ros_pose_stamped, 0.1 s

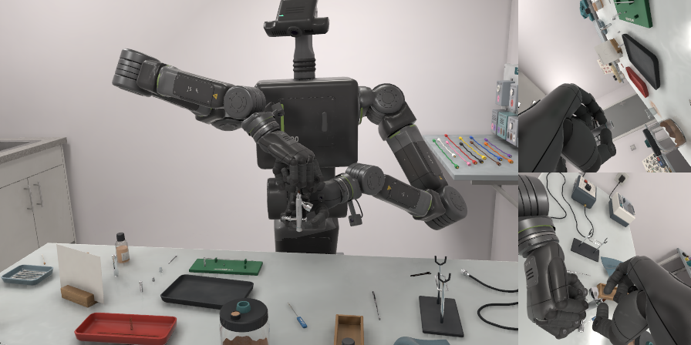R 441 -39 218, 4 4 -100, 50 87 5, 5, tips 18 32 107, 18 62 108, 6 43 74, -10 40 66, -22 39 59. L 446 -45 151, 91 -33 -24, 34 94 0, 0, tips 18 -35 106, 19 -55 108, 7 -45 63, -10 -43 56, -22 -42 51. Base. Camera 1378 -68 502, -97 -5 -24, -4 100 -4
right_pose: {position: {x: 0.4415, y: -0.0389, z: 0.2180}, orientation: {x: 0.257, y: 0.966, z: 0.022, w: 0.015}}
right_gripper: {position: 0.0054}
right_thumb: {thumb_x: 0.0176, thumb_y: 0.0323, thumb_z: 0.1066}
right_index: {index_x: 0.0182, index_y: 0.0621, index_z: 0.1082}
right_middle: {middle_x: 0.0058, middle_y: 0.0433, middle_z: 0.0736}
right_ring: {ring_x: -0.0100, ring_y: 0.0404, ring_z: 0.0656}
right_little: {little_x: -0.0217, little_y: 0.0390, little_z: 0.0594}
left_pose: {position: {x: 0.4460, y: -0.0447, z: 0.1515}, orientation: {x: 0.137, y: 0.777, z: -0.108, w: 0.605}}
left_gripper: {position: 0.0000}
left_thumb: {thumb_x: 0.0181, thumb_y: -0.0350, thumb_z: 0.1059}
left_index: {index_x: 0.0188, index_y: -0.0545, index_z: 0.1077}
left_middle: {middle_x: 0.0066, middle_y: -0.0453, middle_z: 0.0629}
left_ring: {ring_x: -0.0100, ring_y: -0.0427, ring_z: 0.0559}
left_little: {little_x: -0.0220, little_y: -0.0416, little_z: 0.0505}
base: {forward: 0.0000, left: 0.0000, turn_left: 0.000}

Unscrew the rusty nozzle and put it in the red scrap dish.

right_pose: {position: {x: 0.4409, y: -0.0388, z: 0.2181}, orientation: {x: 0.391, y: 0.920, z: 0.024, w: 0.019}}
right_gripper: {position: 0.0057}
right_thumb: {thumb_x: 0.0175, thumb_y: 0.0322, thumb_z: 0.1067}
right_index: {index_x: 0.0182, index_y: 0.0619, index_z: 0.1081}
right_middle: {middle_x: 0.0057, middle_y: 0.0435, middle_z: 0.0739}
right_ring: {ring_x: -0.0102, ring_y: 0.0399, ring_z: 0.0658}
right_little: {little_x: -0.0215, little_y: 0.0390, little_z: 0.0594}
left_pose: {position: {x: 0.4458, y: -0.0448, z: 0.1517}, orientation: {x: 0.137, y: 0.777, z: -0.108, w: 0.605}}
left_thumb: {thumb_x: 0.0208, thumb_y: -0.0559, thumb_z: 0.0940}
left_index: {index_x: 0.0240, index_y: -0.0344, index_z: 0.0899}
left_middle: {middle_x: 0.0066, middle_y: -0.0454, middle_z: 0.0630}
left_ring: {ring_x: -0.0105, ring_y: -0.0422, ring_z: 0.0565}
left_little: {little_x: -0.0215, little_y: -0.0416, little_z: 0.0509}
